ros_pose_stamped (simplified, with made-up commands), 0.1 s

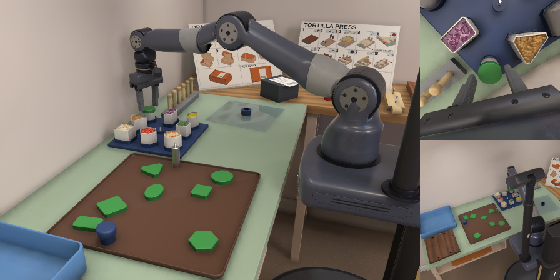R 726 -126 72, 0 1 -100, 33 94 1, 55. Base. Camera 112 972 537, 30 -85 -44, -94 -33 0
pose: {position: {x: 0.7261, y: -0.1259, z: 0.0720}, orientation: {x: -0.169, y: -0.986, z: -0.003, w: 0.001}}
gripper: {position: 0.0554}
base: {forward: 0.0000, left: 0.0000, turn_left: 0.000}

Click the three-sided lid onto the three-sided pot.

pose: {position: {x: 0.7207, y: -0.1168, z: 0.0991}, orientation: {x: -0.130, y: -0.991, z: -0.003, w: 0.002}}
